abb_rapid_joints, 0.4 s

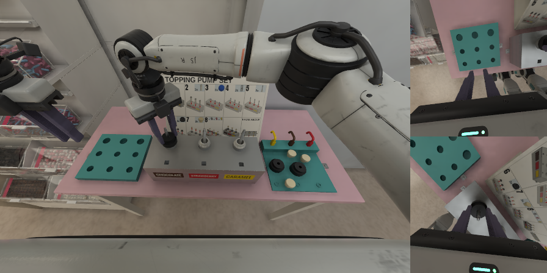R joints 99 -12 -95 66 -79 87 -144, 433 128 149, 0 0 -100, 66 -75 0, 41. L joints 109 77 -95 112 -81 101 -146, 385 384 207, 0 0 -100, -3 -100 0, 28. Torso joints 355. Base. Head 0 52. Camera 145 0 515, 61 0 -79, 0 -100 0
T_ROB_R: MoveAbsJ [98.6,-11.7,-95.5,65.9,-79.4,87.1,-144.2], vmax, fine, tool0;
T_ROB_R: g_MoveTo 41.2;
T_ROB_L: MoveAbsJ [109.0,77.2,-94.8,112.1,-81.0,100.9,-145.9], vmax, fine, tool0;
T_ROB_L: g_MoveTo 27.6;
Set_torso [355.2];
Set_base [0.0,0.0,0.0];
Set_head [0.0,52.1];

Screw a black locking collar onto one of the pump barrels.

T_ROB_R: MoveAbsJ [97.7,-11.7,-96.1,66.1,-80.0,86.2,-144.1], vmax, fine, tool0;
T_ROB_R: g_MoveTo 32.4;
T_ROB_L: MoveAbsJ [108.9,77.2,-94.8,112.0,-81.0,100.9,-145.9], vmax, fine, tool0;
Set_head [0.1,52.1];
